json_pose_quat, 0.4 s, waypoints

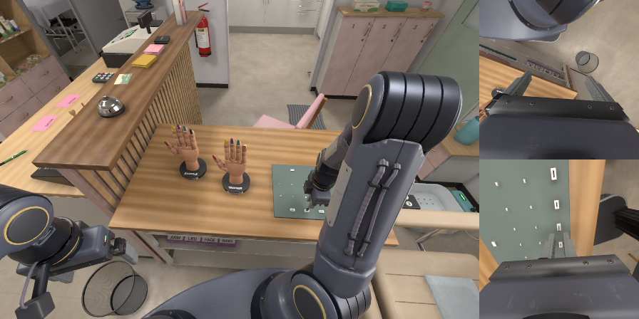R 326 -368 78, 0 0 -100, -94 34 0, 16. L 221 214 292, 0 0 -100, 0 100 0, 110. Camera 46 -21 738, 63 -18 -76, -27 -96 0
{"right": {"position": [0.326, -0.368, 0.078], "rotation": [0.000, 0.576, -0.818, -0.002], "gripper": 0.016}, "left": {"position": [0.221, 0.214, 0.292], "rotation": [0.001, 0.000, -1.000, 0.000], "gripper": 0.110}}

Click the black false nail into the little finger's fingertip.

{"right": {"position": [0.326, -0.368, 0.038], "rotation": [-0.002, 0.579, -0.815, 0.001]}, "left": {"position": [0.221, 0.213, 0.292]}}
